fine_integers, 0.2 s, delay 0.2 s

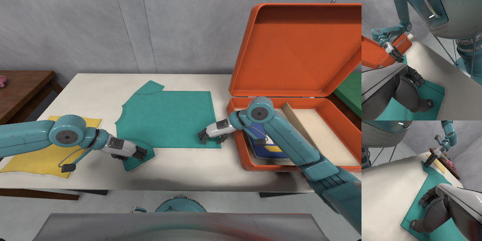R 399 -131 22, 0 0 -100, 4 100 0, 45, tips 15 17 125, 21 77 125, 4 77 126. L 327 188 22, 0 0 -100, -3 100 0, 45, tips 15 -17 124, 21 -76 125, 4 -77 125. Base. Head 0 54. Camera 174 0 491, 58 0 -81, 0 -100 0
39929,-13066,2248,-662,-31379,-31,4527,1510,1665,12471,2090,7671,12509,433,7711,12555,32739,18757,2248,-529,31364,-69,4452,1508,-1719,12418,2097,-7633,12544,437,-7710,12506,0,0,0,13,9508

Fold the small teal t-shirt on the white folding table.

39668,-12983,1473,-653,-31378,-28,4539,1488,1683,12469,2086,7727,12516,434,7742,12535,32609,18821,1500,-533,31368,-62,4463,1513,-1750,12417,2096,-7634,12544,435,-7699,12508,-7,24,0,-10,9500
